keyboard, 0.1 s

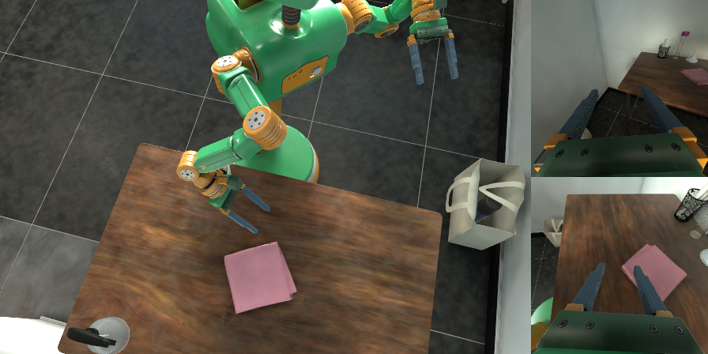R -25 1013 278, 67 65 -36, -47 -1 -89, 54. L 422 877 605, 17 34 -93, -98 -5 -20, 80. Camera 1883, -1 93 36, 100 1 0

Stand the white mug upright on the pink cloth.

R> a17 r3 w15 q1
